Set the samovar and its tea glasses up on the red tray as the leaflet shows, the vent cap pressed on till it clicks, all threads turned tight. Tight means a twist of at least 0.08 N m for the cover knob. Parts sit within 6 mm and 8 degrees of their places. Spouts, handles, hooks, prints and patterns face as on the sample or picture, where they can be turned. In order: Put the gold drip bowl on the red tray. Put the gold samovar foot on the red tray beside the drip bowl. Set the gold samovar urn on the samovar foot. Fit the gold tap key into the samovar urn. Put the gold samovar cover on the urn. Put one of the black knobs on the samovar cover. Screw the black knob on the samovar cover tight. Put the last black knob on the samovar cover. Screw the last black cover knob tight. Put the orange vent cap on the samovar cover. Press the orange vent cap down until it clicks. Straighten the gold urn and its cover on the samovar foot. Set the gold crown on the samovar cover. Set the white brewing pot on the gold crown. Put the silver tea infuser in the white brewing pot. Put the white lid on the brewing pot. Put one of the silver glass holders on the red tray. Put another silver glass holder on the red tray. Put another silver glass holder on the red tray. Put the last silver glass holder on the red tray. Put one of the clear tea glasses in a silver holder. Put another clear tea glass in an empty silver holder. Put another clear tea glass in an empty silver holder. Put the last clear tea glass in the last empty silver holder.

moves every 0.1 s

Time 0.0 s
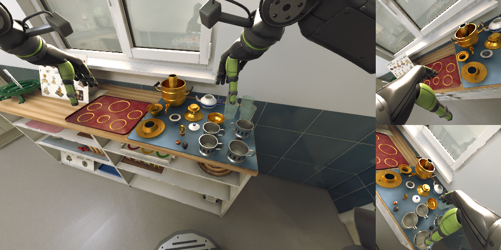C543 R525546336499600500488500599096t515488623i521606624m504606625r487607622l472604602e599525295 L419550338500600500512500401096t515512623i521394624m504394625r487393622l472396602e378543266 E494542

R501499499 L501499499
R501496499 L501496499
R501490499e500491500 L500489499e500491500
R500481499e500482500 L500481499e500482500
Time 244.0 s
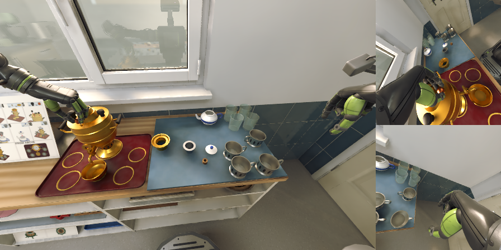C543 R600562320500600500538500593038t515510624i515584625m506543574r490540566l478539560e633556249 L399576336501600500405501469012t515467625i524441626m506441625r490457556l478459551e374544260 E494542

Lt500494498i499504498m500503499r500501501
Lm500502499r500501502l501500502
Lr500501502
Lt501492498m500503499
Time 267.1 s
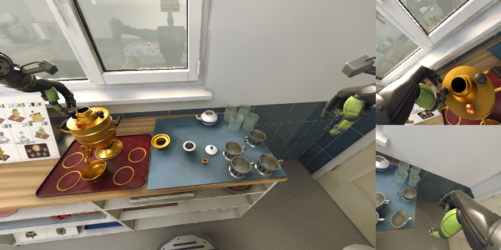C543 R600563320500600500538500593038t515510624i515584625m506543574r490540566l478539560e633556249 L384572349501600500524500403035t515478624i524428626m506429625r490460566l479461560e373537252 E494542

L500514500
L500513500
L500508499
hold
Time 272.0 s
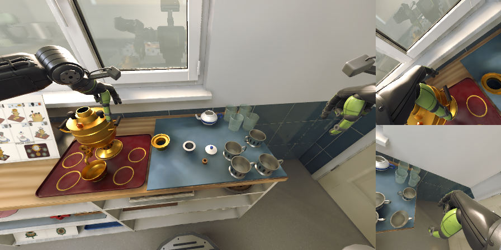C543 R600563320500600500538500593038t515510624i515584625m506543574r490540566l478539560e633556249 L428577352499600500514500401096t515512623i523394624m506394625r490460566l479461560e382529266 E494542

L551532502500507499500
L550531502500506500500
L550532503500506500500
L548534503500507499500e526508529
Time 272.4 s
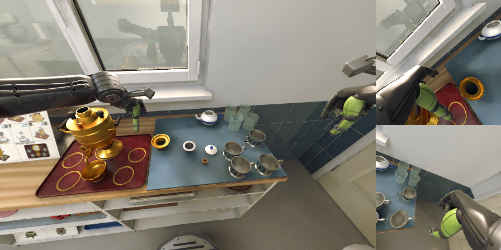C543 R600563320500600500538500593038t515510624i515584625m506543574r490540566l478539560e632556249 L450592353499600500505500400096t515512623i523394624m506394625r490460566l479461560e391531279 E494542

L544538502500507499500e525512527
L533543501501505500500e521517523
L521548500501503500500e516522519
L510543499500502499500e509522513
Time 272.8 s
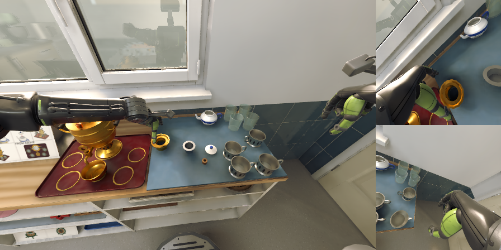C543 R600563320500600500538500593038t515510624i515584625m506543574r490540566l478539560e632556249 L463611354499600500498500400096t515512623i523394624m506394625r490460566l479461560e400538289 E494542

L503532499e505517508
L499517499e501510503
hold
hold
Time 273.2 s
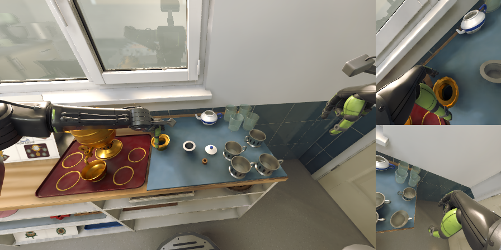C543 R600563320500600500538500593038t515510624i515584625m506543574r490540566l478539560e632556249 L464618354500600500497500400096t515512623i523394624m506394625r490460566l479461560e401543291 E494542

hold
L499499499
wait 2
L498499499
hold
L499499499
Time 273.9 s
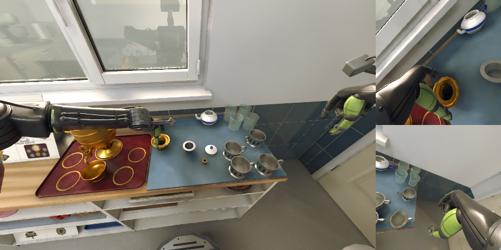C543 R600563320500600500538500593038t515510624i515584625m506543574r490540566l478539560e632556249 L463618354500600500497500400096t515512623i523394624m506394625r490460566l479461560e401543291 E494542

hold
hold
L500508499
L501516498501500500500
L500517498
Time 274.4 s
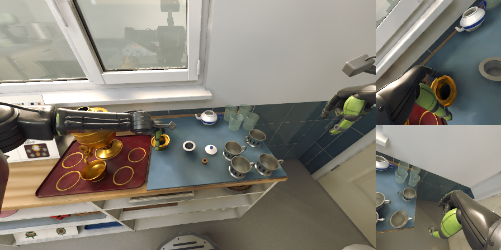C543 R600563320500600500538500593038t515510624i515584625m506543574r490540566l478539560e632556249 L464622354500600500497500400096t515512623i523394624m506394625r490460566l479461560e401545292 E494542

L500512499
L499506499
hold
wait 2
Lt500496501i500505501m500505500
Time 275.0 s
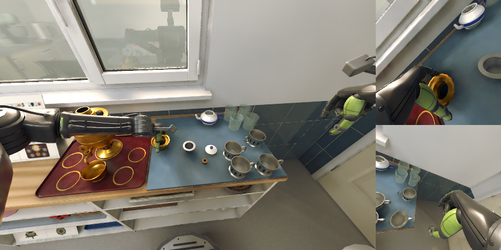C543 R600563320500600500538500593038t515510624i515584625m506543574r490540566l478539560e632556249 L464625354500600500497500400096t515512623i523394624m506394625r490460566l479461560e402548292 E494542

hold
Lt500494501i500506501m500505500
Lt500493500i500501500m500505500
Lt500494500m500505500
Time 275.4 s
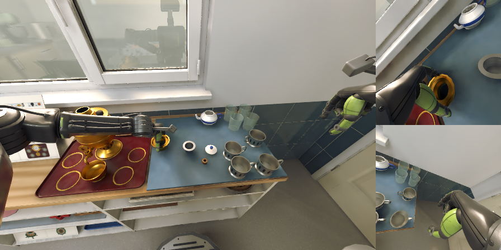C543 R600563320500600500538500593038t515510624i515584625m506543574r490540566l478539560e632556249 L464625354500600500497500400090t515505624i523400625m506400625r490460566l479461560e402548292 E494542

Lt500501500m500505500
Lt500494501i500504501m500502500
Lt501480502i500510502m500508500r500500498l500500498
Lt501467500i500515502m500513500r500500497
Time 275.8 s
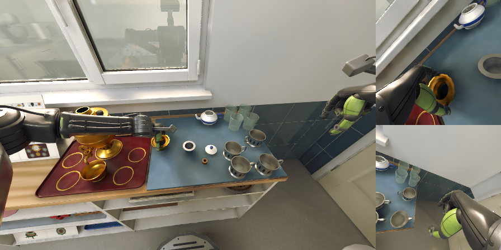C543 R600563320500600500538500593038t515510624i515584625m506543574r490540566l478539560e632556249 L464625354500600500497500400085t515502625i524401626m506403625r490460565l479461559e402548292 E494542

Lt501464499i499517502m500516499l501500497
Lm500517499r500500497
Lt502467498i498517502r500500497l501499497
hold
Lr500500497l500500498
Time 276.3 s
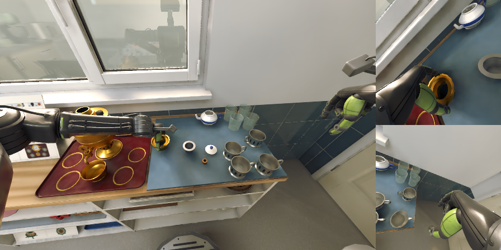C543 R600563320500600500538500593038t515510624i515584625m506543574r490540566l478539560e632556249 L464625354500600500497500400084t515501624i524401626m506403625r490460561l479460555e402548292 E494542

Ll500500498
L500497499r500499497l500500498
L500489499500499500500
L500478500l500499498
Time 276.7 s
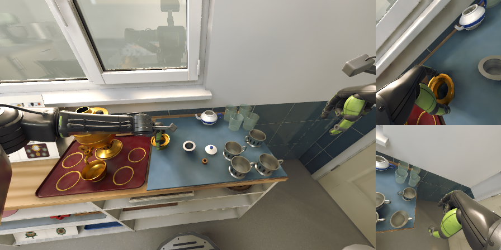C543 R600563320500600500538500593038t515510624i515584625m506543574r490540566l478539560e632556249 L464622354500600500498500400084t515500624i524401626m506403625r490459558l478460553e402547292 E494542

L498464500e499478495
L497452500r500499499l500499499e497471491
L495443499500497500500e496470489
L491440498499494500500e496471487
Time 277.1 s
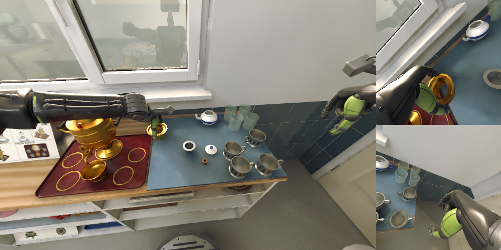C543 R600563320500600500538500593038t515510624i515584625m506543574r490540566l478539560e632556249 L463602354500600500501500400084t515500624i524401626m506403625r490459557l478459551e400537289 E494542

L485439499500493500500r500499499l500499499e493472484
L478441499500492500500e491475482
L471446498500492500500e488479480
L464450497500492500500e486484478
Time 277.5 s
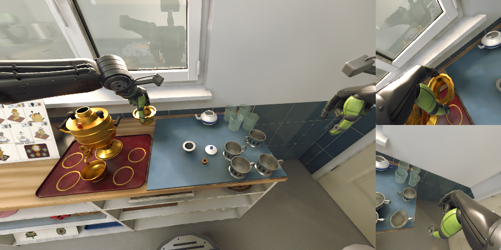C543 R600563320500600500538500593038t515510624i515584625m506543574r490540566l478539560e632556249 L452578353500600500513500401084t515500624i524401626m506403625r490458556l478458551e396526281 E494542

L456456497500492500500e483488476
L451462497500492500500e481493476
L446468496500492500500e481497477
L444473496500492500500e481501477
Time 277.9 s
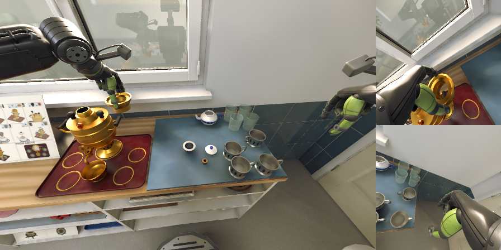C543 R600563320500600500538500593038t515510624i515584625m506543574r490540566l478539560e632556249 L431563352500600500525500403084t515500624i524401626m506403625r490458556l478458550e389523270 E494542

L441480496500492500500e481504477
L439487496500492500500e482507479
L441493496500493501500e484509481
L446497496500494501500e486510484
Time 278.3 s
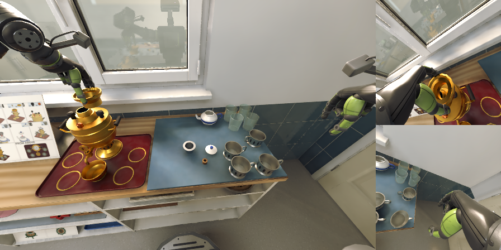C543 R600563320500600500538500593038t515510624i515584625m506543574r490540566l478539560e633556249 L406558350500600500535500406084t515500624i524401626m506403625r490458556l478458550e381525261 E494542

L461503496500496500500e489510488
L476508497e492509492
L489507499
hold
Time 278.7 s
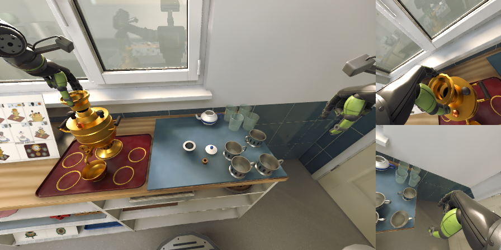C543 R600563320500600500538500593038t515510624i515584625m506543574r490540566l478539560e633556249 L397561349501600500537500407084t515500624i524401626m506403625r490458556l478458550e378529257 E494542

hold
hold
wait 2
L501498499
hold
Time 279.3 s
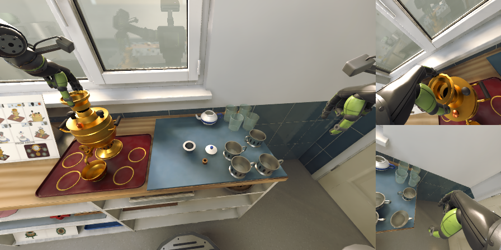C543 R600563320500600500538500593038t515510624i515584625m506543574r490540566l478539560e633556249 L397561349500600500537500407084t515500624i524401626m506403625r490458556l478458550e378529257 E494542

hold
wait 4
L500500499
L499502498
L499503497501500501500
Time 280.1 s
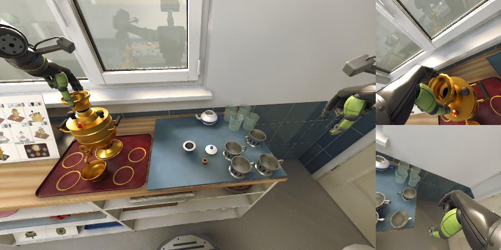C543 R600563320500600500538500593038t515510624i515584625m506543574r490540566l478539560e633556249 L397561349500600500537500407084t515500624i524401626m506403625r490458556l478458550e377529257 E494542

L499504497501501501500
L499504498
L499504499
L500504499
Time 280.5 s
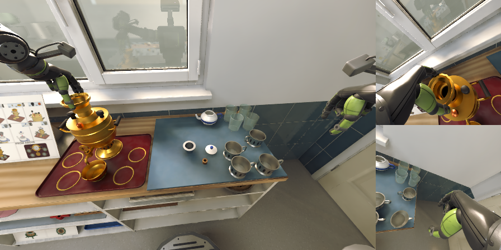C543 R600563320500600500538500593038t515510624i515584625m506543574r490540566l478539560e633556249 L397563349499600501536501407084t515500624i524401626m506403625r490458556l478458550e377530256 E494542

L500504499
L500504499
L500504499
L500504499
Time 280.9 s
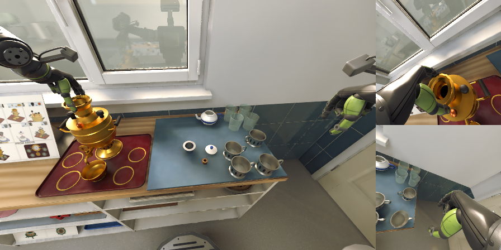C543 R600563320500600500538500593038t515510624i515584625m506543574r490540566l478539560e633556249 L397565349499600501536501407084t515500624i524401626m506403625r490458556l478458550e376531256 E494542

L500503499
L499503499
L499504499
L500503499
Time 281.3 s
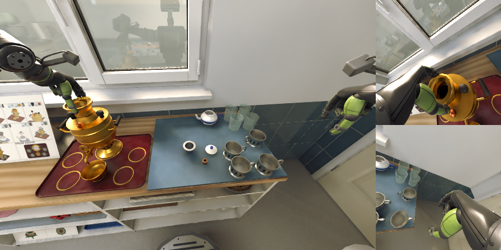C543 R600563320500600500538500593038t515510624i515584625m506543574r490540566l478539560e633556249 L397568349499600501536501407084t515500624i524401626m506403625r490458556l478458550e376532256 E494542

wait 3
Lt502475500i498513502m501513500r500499500
Lt500492501i499504501m500504500r500499500
Lt500501500i500499500m500499500r500501500
L499498500t500503500i500499500m500497500r500501500
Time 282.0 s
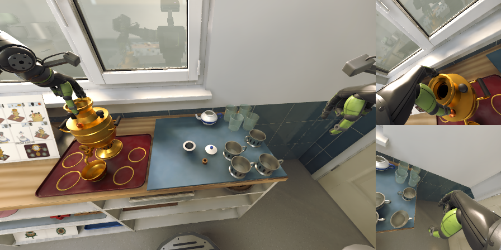C543 R600563320500600500538500593038t515510624i515584625m506543574r490540566l478539560e633556249 L397568349499600501536501407087t515502624i523400625m506402625r490457556l478458550e376532256 E494542

L499495500t500504500i500499500m500495500
L502491500t500510498i500497500m500491500r500501504l501502504
L513492504i500495499m500494500l500501503
L525496509501501500500t500505499r500501507l501502505e510490513
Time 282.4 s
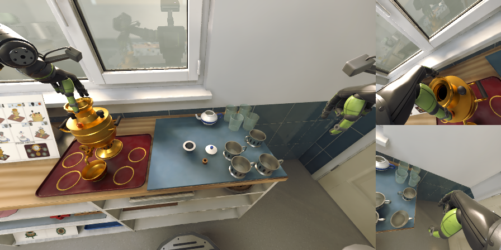C543 R600563320500600500538500593038t515510624i515584625m506543574r490540566l478539560e633556249 L401565350499600501536501407096t515512623i524395624m506394625r490459560l478459554e377531258 E494542

L538504514l500501503e515489520
L545510517501502500500r500500504e518491525
L540512515501502500500l500500502
L529508511t500499500r500500502
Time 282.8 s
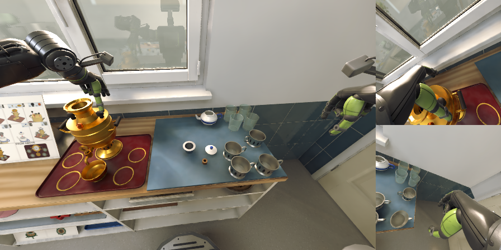C543 R600563320500600500538500593038t515510624i515584625m506543574r490540566l478539560e632556248 L417570357499600502534502406096t515513623i524394624m506394625r491459564l478461557e383528267 E494542

L515504505501501500500
Ll500500502
hold
Ll501500501
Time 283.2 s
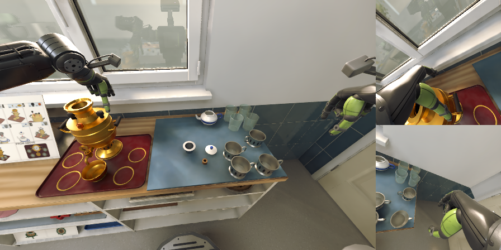C543 R600563320500600500538500593038t515510624i515584625m506543574r490540566l478539560e633556249 L420570358499600503533503406096t515512623i524394624m506394625r490460566l478461559e385527270 E494542

Ll501500501
hold
Lt500501500i500499500
Lt500507498i499492497m500496498r499499504l500501501
Lt499515492i498483490m499489493r498493527l500500516
Lt500520488i498480487m498481487r496458548l497481539
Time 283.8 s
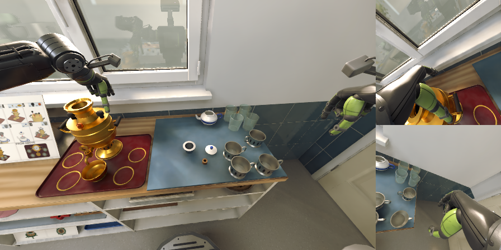C543 R600563320500600500538500593038t515510624i515584625m506543574r490540566l478539560e633556249 L420570358499600503533503406096t514519620i522387621m506389623r489459575l479462565e385527270 E494542

Lt502517487i499483486m498481486r496420535l492439538
Lt500510491r499421508l490420508
Lt501504495l492440486
Lt498501498m500498498r501483491l499474483
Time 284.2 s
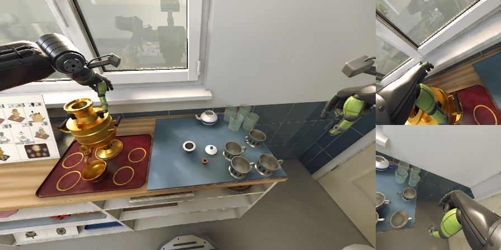C543 R600563320500600500538500593038t515510624i515584625m506543574r490540566l478539560e633556249 L420570358499600503533503406096t515536608i522371608m504371609r487379610l470392598e385527270 E494542

Lt499500499l501492492
Lt500500499 B500497500
Lr500499500l500498498 B500488500
B500474500
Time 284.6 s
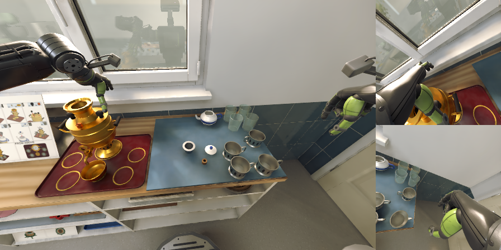C543 R600563320501600500538500593038t515510624i515584625m506543574r490540566l478539560e634556249 L420571358500600503533503406096t515536606i522370607m504369608r487370604l470377585e387527270 E494542

Ll500499499 B500461500
Ll500498498 B500452500
B500446500
B500444501
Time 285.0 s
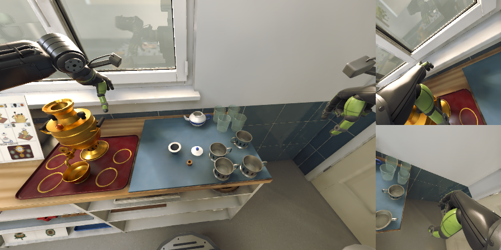C543 R600563320500600500538500593038t515510624i515584625m506543574r490540566l478539560e633557248 L421570358499600503533503406096t515536606i522370607m504369608r487369605l469375583e386527270 E494542

B500446501
B500452500
B500462500
B500473500
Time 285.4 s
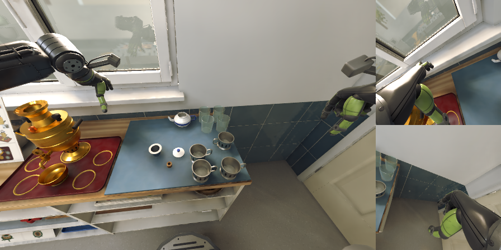C543 R599564320500600500538500593038t515510624i515584625m506543574r490540566l478539560e631556249 L419570358499600503533503406096t515536606i522370607m504369608r487369605l469375583e384527269 E494542

B500486500
hold
hold
hold
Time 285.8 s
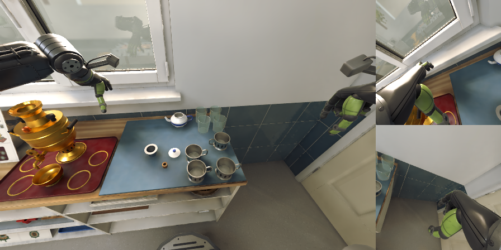C543 R599563320500600500538500593038t515510624i515584625m506543574r490540566l478539560e632556249 L419570358499600503533503406096t515536606i522370607m504369608r487369605l469375583e385528269 E494542

hold
hold
hold
hold
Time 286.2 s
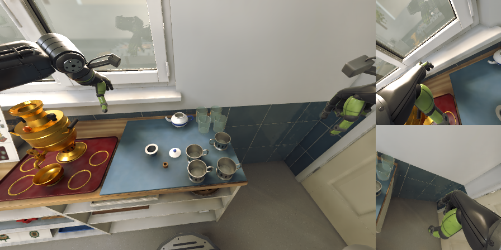C543 R600563320500600500538500593038t515510624i515584625m506543574r490540566l478539560e632556249 L420570358499600503533503406096t515536606i522370607m504369608r487369605l469375583e385527270 E494542

hold
L500500499t500499501i500502501m500501501r500502501l500501502
L508505502t500496506i500506505m500505505r500505505l501504505
L518511506t500496505
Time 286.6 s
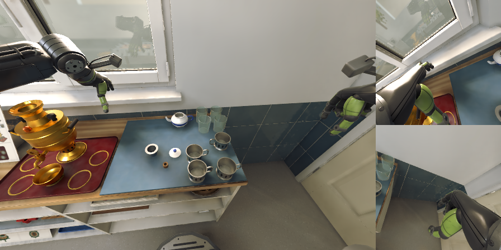C543 R600563320500600500538500593038t515510624i515584625m506543574r490540566l478539560e633556249 L422571359499600503533503406096t515535608i521373609m504371610r487371606l469376585e386527271 E494542

L529517510501501500500i500505504m500506504r500505504l501504504
L538522514501502500500t500497502i500503502m500504503r500504503l501503503
L544526516501502501500t500497502m500503502l501502502e527503528
L546528516502502501500t500499500m500501500e531504529
